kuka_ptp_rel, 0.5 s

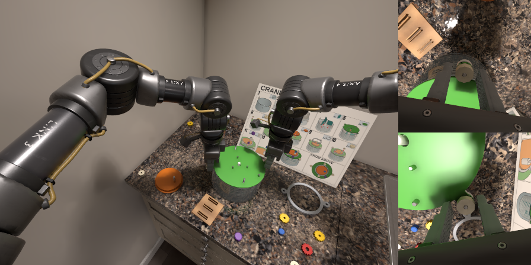R joints 102 16 -126 84 -58 15 -93, 585 -184 127, 0 0 -100, 95 -32 0, 36. L joints 96 0 -112 78 -70 10 87, 548 28 126, 0 0 -100, 99 15 0, 35. Torso joints 883. Base. Camera 132 11 673, 72 9 -69, 13 -99 0

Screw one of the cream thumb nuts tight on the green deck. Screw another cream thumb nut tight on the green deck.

R: PTP_REL {A1 1.65, A2 -1.04, A3 -3.38, A4 0.61, A5 3.30, A6 1.60, A7 -53.89}
R: GRIP(0.3)
L: PTP_REL {A1 -0.19, A2 0.52, A3 0.70, A4 0.34, A5 -0.33, A6 -0.48, A7 55.33}
L: GRIP(0.5)
SET_torso({t1 -1.4})
